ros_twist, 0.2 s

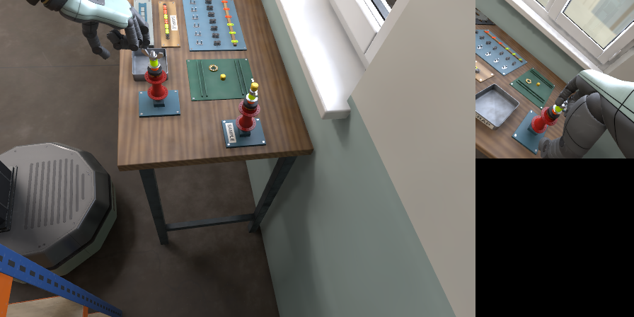R 479 -46 960, 14 0 -99, 99 2 14, 45, tips 19 12 145, 20 100 146, 8 53 89, -13 49 79. Base. Camera 529 -666 1467, 23 48 -85, 96 -24 13

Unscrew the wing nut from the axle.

twist: {linear: {x: -0.010, y: -0.115, z: 0.003}, angular: {x: 0.00, y: 0.00, z: 0.00}}
gripper: {position: 0.045}
thumb: {thumb_x: 0.000, thumb_y: 0.000, thumb_z: 0.000}
index: {index_x: -0.001, index_y: -0.005, index_z: 0.006}
middle: {middle_x: 0.000, middle_y: 0.000, middle_z: 0.000}
ring: {ring_x: 0.000, ring_y: 0.000, ring_z: 0.000}
cmd_vel: {linear: {x: 0.000, y: 0.000}, angular: {z: 0.00}}
